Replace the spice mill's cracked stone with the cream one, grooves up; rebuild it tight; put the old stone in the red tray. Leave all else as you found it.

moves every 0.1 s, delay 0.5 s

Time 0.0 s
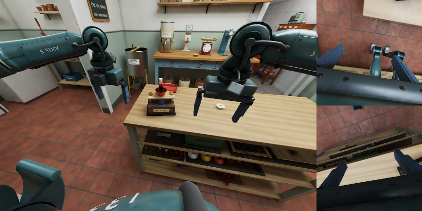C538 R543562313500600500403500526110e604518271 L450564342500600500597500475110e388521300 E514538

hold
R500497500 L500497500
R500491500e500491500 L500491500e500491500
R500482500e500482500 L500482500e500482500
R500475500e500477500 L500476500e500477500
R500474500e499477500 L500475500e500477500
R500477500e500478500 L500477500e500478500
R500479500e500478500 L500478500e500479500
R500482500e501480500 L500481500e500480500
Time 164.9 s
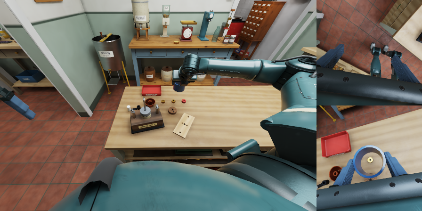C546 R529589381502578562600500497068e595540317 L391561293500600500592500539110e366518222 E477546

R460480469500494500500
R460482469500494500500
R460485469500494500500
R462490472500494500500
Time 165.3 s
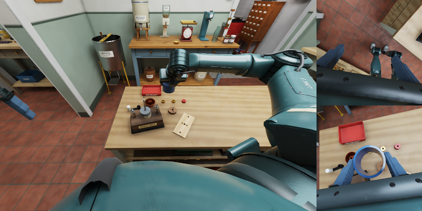C546 R510580367496579562600500506068e586538323 L391561293500600500592500539110e366518222 E477546

R472499479500495500500e474496506
R484507488500496501500e486498502
R494507495e497502501
hold
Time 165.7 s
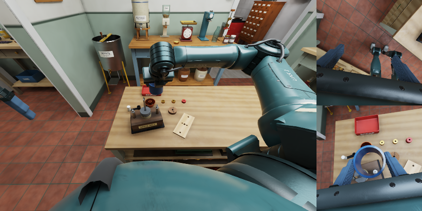C546 R492571354491579561599500515068e571533329 L390561293500600500592500539110e366518222 E477546

hold
hold
R501505501
R501513501
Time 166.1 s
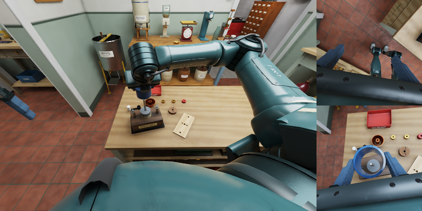C546 R480570345487579560598500522068e560531332 L391561293500600500592500539110e367518222 E477546

R500524501
R500533500
R500539500
R500540499
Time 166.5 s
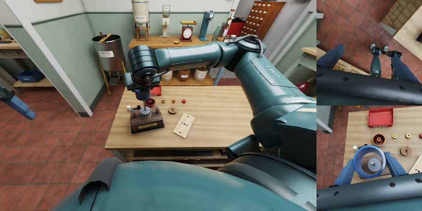C546 R480571345486579560597500523068e559531332 L391561293500600500592500539110e366518222 E477546

R500534500e499514500
R500526500
R500520500
R500518499
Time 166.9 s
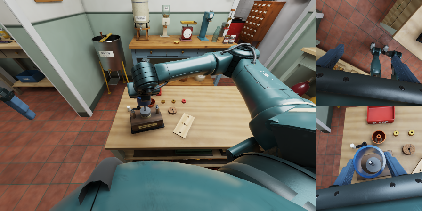C546 R480583345486579560597500523068e559537332 L391561293500600500592500539110e366518222 E477546

R500520499
R500522500
R500518500
R500511499
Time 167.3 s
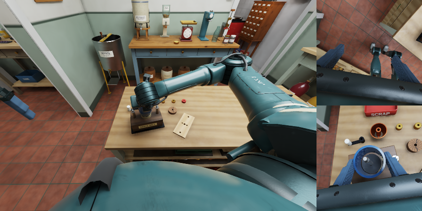C546 R480596345486578560597500523068e559543332 L390561293500600500592500539110e366518222 E477546

R500504500
hold
hold
R500501500499500499512
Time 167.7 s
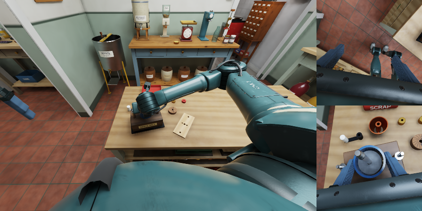C546 R480605345486579560597500522068e558548332 L391561293500600500592500539110e366518222 E477546

hold
R500501500500500500500
hold
hold
hold
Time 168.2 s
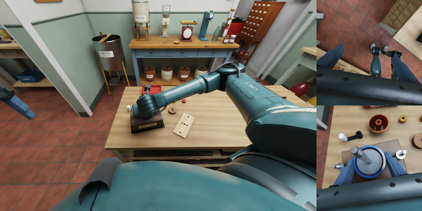C546 R480607345486578560597500523068e558550332 L391561293500600500592500539110e366518222 E477546

R502493495
R503483489
R503471487497503500500e498483502
R504461489494507499500
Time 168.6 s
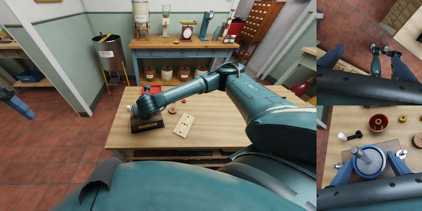C546 R480607345486579560597500523080e558550332 L391561293500600500592500539110e366518222 E477546

R507454490492510498500
R512453490490513498507
R525463491487515499500e511480498 Le500500500
R537479492486516499500e528480495
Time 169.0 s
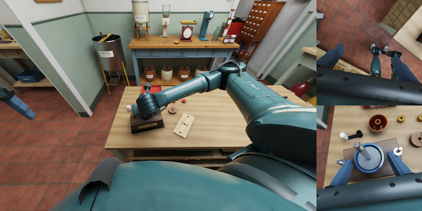C546 R480604342486579560597500523080e558549332 L390561293500600500592500539110e366518222 E477546

R546500494487516500500e541491491
R550516495488515501500e546503486
R550525496489513501500
R549527497490512501500
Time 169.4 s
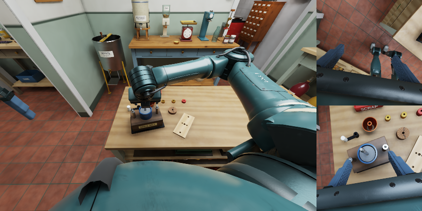C546 R485583337497586550600500506087e557539333 L391561293500600500592500539110e366518222 E477546

R547531497490512502500
R543534497490512503500
R536539497490512503500
R529545497490513503500
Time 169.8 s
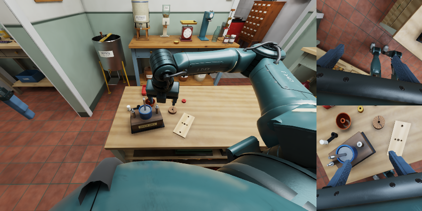C546 R504584334505594533599501483087e573534329 L390560293500600500592500539110e366518222 E477546

R520550498490513504500
R512549498491512504500
R505538498494509503500
R501526499496506502500
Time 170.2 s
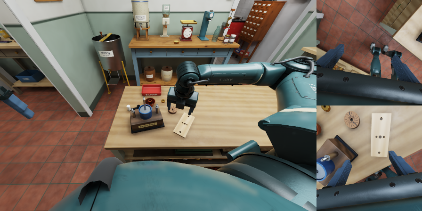C546 R524598333506598517594501466087e593541318 L390560293500600500592500539110e366518222 E477546

R499513500
hold
hold
hold
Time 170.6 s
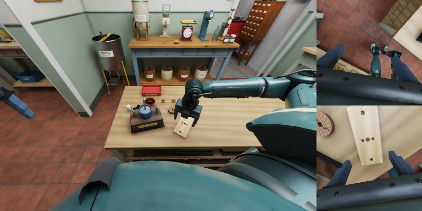C546 R532618331502600502586499449087e601547311 L390560293500600500592500539110e366518222 E477546

R500500500500500501500
R500501500
R500507500
R500514500
R500518500
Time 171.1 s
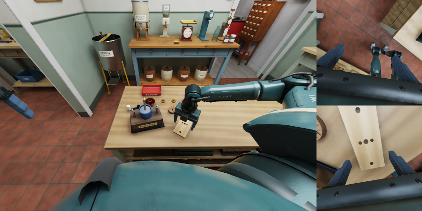C546 R532623331501600500584499446087e601549311 L391560293500600500592500539110e367518222 E477546

R500518500
R500512500
R499505500
hold
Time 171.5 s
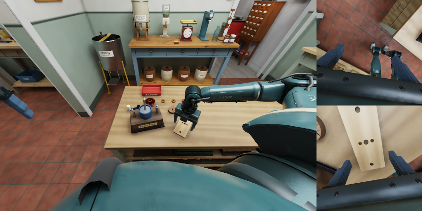C546 R532624331500600500584500446087e601549311 L391560293500600500592500539110e366518222 E477546

hold
R500500500500500500474
hold
hold
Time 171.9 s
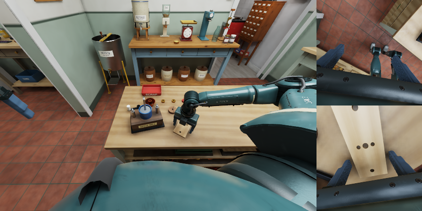C546 R532631332500600500584500446087e599552311 L391560293500600500592500539110e366518222 E477546

hold
hold
hold
hold
hold
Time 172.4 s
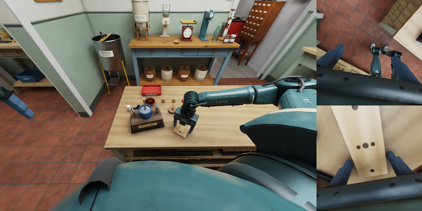C546 R531632331500600500584500446082e599552311 L391560293500600500592500539110e366518222 E477546

R500491500500501500500
R498480500500503500500
R488467498500508500500
R477458496500513499500
R467458495500516499500
R462461494500516500500e472493523
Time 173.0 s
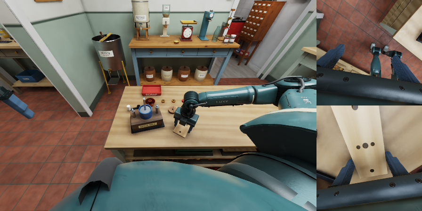C546 R531632331500600500584500446071e599552311 L391560293500600500592500539110e367518222 E477546

R459463493500516500500e466491525
R458464493500516500500
R457466493499516500500
R457465493499516500500
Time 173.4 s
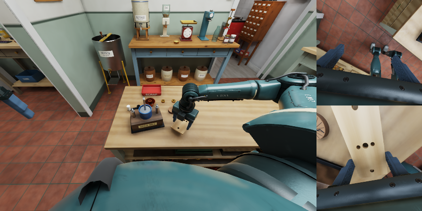C546 R526619331500600500578500437071e598549313 L390560293500600500592500539110e366518222 E477546

R458465493500515500500
R460467493500514501500
R470475494500511501500
R481485497500507500500
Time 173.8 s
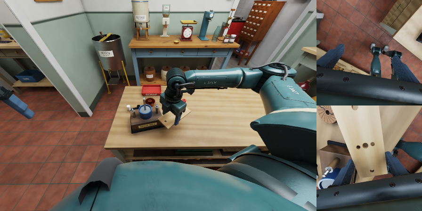C546 R509602328500600500560500420071e584546324 L391560293500600500592500539110e367518222 E477546

R488490498500505500500
R487491497500503500500e490472501
R487490497500504500500e490438495
R488490499500505500500e490432490
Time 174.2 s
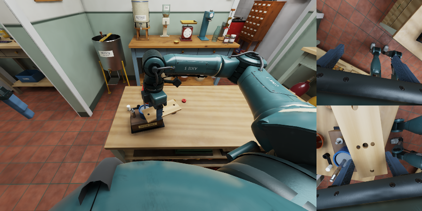C546 R491588325500600500541500409071e565542331 L391560293500600500592500539110e367518222 E477546

R489489499500506500500e488445487
R487487499500505500500e483452485
R487488499501505500500e483460485
R491492499e490478491
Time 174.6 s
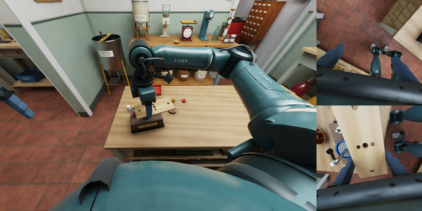C546 R484582324500600500533500406071e558535333 L391560293500600500592500539110e366518222 E477546

R497498499500501500500e497494497
hold
hold
R499499507
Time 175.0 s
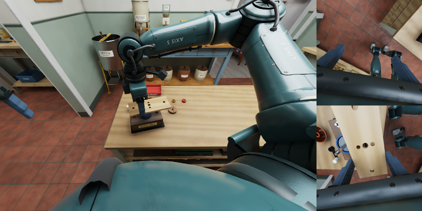C546 R479578323500600500526500404071e552510328 L391560293500600500592500539110e366518222 E477546

R497500515
R494501526
R491500533
R491501534
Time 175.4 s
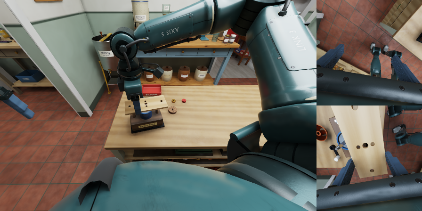C546 R476576323500600500523500403071e549504325 L390560293500600500592500539110e366518222 E477546

R492504529
R495510517
R498515508
R500518502
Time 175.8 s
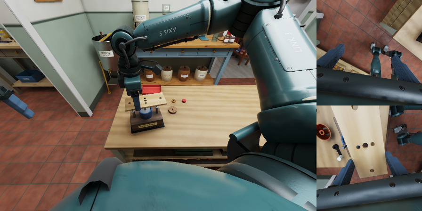C546 R475576329500600500523500403071e548506326 L391560293500600500592500539110e366518222 E477546

R500519500
R500526500
R500533500
R500530500
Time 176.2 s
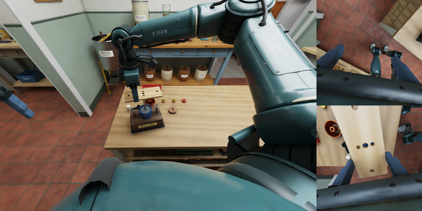C546 R472578341500600500523500403071e544510328 L391560293500600500592500539110e367518222 E477546

R500522499
R500517499
R500516500
R500513500
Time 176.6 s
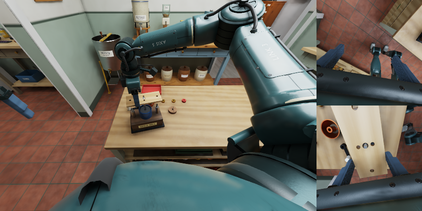C546 R472587342500600500523500403071e543514329 L391560293500600500592500539110e366518222 E477546

R500509500
R500505500
hold
hold
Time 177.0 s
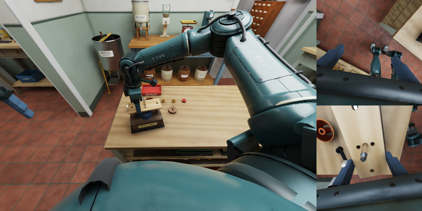C546 R472598341500600500523500403071e542519331 L391560293500600500592500539110e366518222 E477546

R500501500500500500515
hold
hold
hold
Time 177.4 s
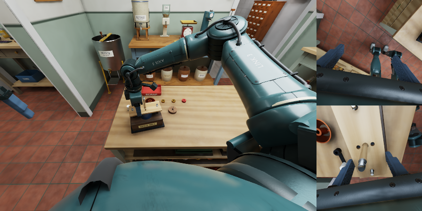C546 R472602341500600500523500403071e541521331 L391560293500600500592500539110e366518222 E477546

hold
hold
R500491500500497500500
R500480500500493500500
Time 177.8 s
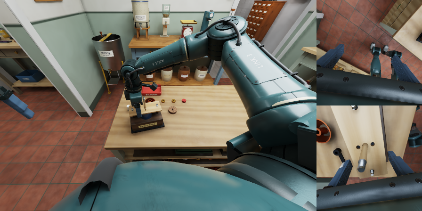C546 R472602341500600500523500403086e541521331 L391560293500600500592500539110e367518222 E477546

R500464501500485500500
R501453502500475500460
R505450507500467500460
R511457514500461500460e513487496
R519477525500459500464e516497499
